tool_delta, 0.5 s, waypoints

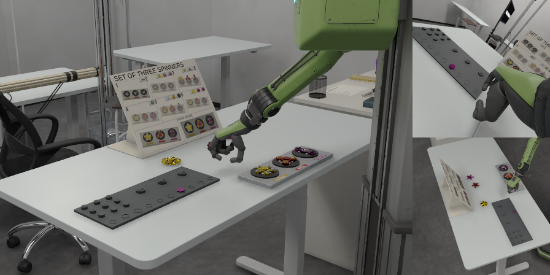R 57 601 1574, -6 100 -4, -91 -3 42, 15, tips 18 26 107, 18 68 108, 7 44 74, -10 40 66. Camera 668, 0 32 95, 100 0 0

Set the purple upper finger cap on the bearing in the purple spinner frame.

R611569540500506528499t500500501i500500500m500500500r500500500
